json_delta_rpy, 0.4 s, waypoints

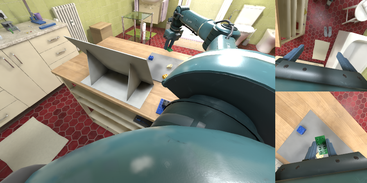R 400 -729 111, 20 -8 -98, -34 -94 1, 31. L 611 239 317, 0 0 -100, -25 97 0, 110. Base. Head -48 49. Camera 81 -58 463, 44 -48 -76, -74 -67 0

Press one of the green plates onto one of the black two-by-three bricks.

{"right": {"position": {"x": -33.4, "y": 75.9, "z": 13.6}, "rotation": {"roll": 0.6, "pitch": 0.5, "yaw": 15.8}, "grip": 0.00}, "left": {"position": {"x": 0.0, "y": 0.0, "z": 0.1}}, "base": {"forward": 0.7, "left": 0.2, "turn_left": 0.0}}
